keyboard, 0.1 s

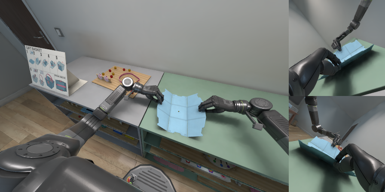R 309 452 310, -60 78 19, -74 -63 23, 0, tips 14 41 124, 17 52 125, 6 52 124, -10 43 56, -22 42 51. L 86 455 379, 62 76 -19, -73 65 23, 0, tips 16 -42 124, 25 -53 126, 7 -53 124, -10 -40 59, -21 -40 54. Base. Head 22 44. Camera 510, -1 73 69, 100 2 0

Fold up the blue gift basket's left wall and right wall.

R> a6 r4 w2 l1 L> d2 r2 e1 j1
